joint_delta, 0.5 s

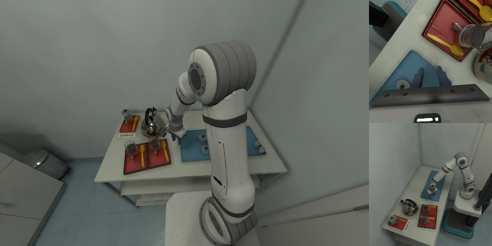R joints -24 21 125 0 34 -116, 441 167 963, 0 0 -100, 65 76 0, 34. Torso joints 539. Base. Camera 4 145 1571, 69 -4 -72, -6 -100 0

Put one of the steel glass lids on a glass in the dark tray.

R676489562494450329500 B500500500
